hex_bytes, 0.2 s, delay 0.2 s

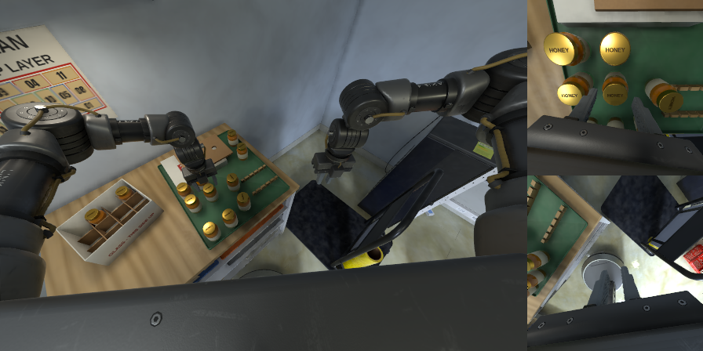R 208 506 336, 0 100 0, 100 0 8, 22. L -233 615 382, 1 100 0, 90 0 45, 62. Base. Head -5 55. Camera 728, 0 82 57, 100 0 0

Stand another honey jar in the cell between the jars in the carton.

800800800800800800CD28017FF822800800800701800800800800800
